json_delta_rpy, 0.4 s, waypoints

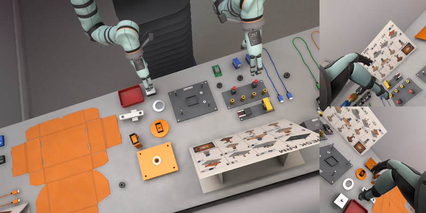R 379 -110 217, 0 -1 -100, 100 0 0, 66, tips 13 -1 105, 20 76 106, 5 80 105. L 492 231 349, 0 0 -100, -100 0 0, 81, tips 13 10 103, 18 -89 104, 3 -90 105. Base. Camera 854 -46 1124, -36 -5 -93, 26 95 -15

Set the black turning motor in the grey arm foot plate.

{"right": {"position": {"x": -26.6, "y": -9.6, "z": -94.5}, "rotation": {"roll": 0.4, "pitch": 0.1, "yaw": 0.1}, "grip": 0.58, "thumb": {"thumb_x": 0.0, "thumb_y": 13.0, "thumb_z": -0.1}, "index": {"index_x": 0.0, "index_y": -7.5, "index_z": -0.1}, "middle": {"middle_x": 0.0, "middle_y": -10.3, "middle_z": 0.0}}, "left": {"position": {"x": -0.3, "y": -1.1, "z": 0.5}, "rotation": {"roll": 0.0, "pitch": -0.1, "yaw": 0.0}}}
